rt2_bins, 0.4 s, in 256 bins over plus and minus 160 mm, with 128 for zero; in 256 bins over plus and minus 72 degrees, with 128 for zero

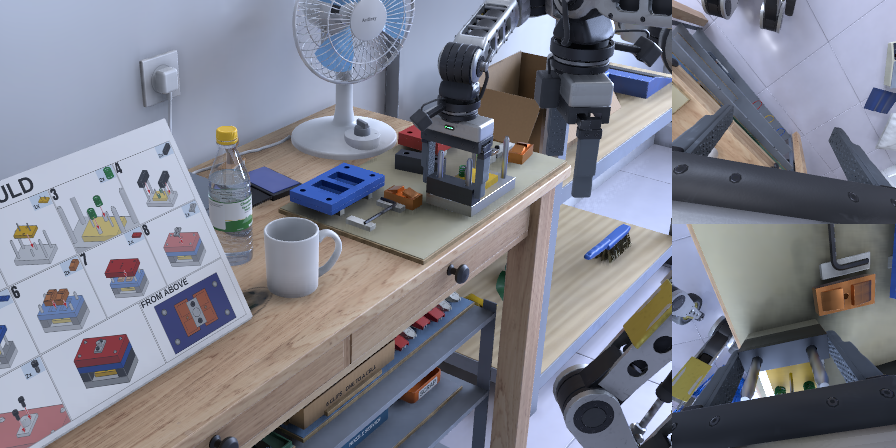R 392 -226 57, 0 0 -100, 76 -66 0, 90. L 339 219 282, 0 0 -100, 0 100 0, 110. Base. Camera 668 1279 754, -5 -89 -46, -100 5 0

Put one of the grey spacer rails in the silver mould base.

0 127 128 126 128 128 128 12 128 128 128 128 128 128 0 128 128 128
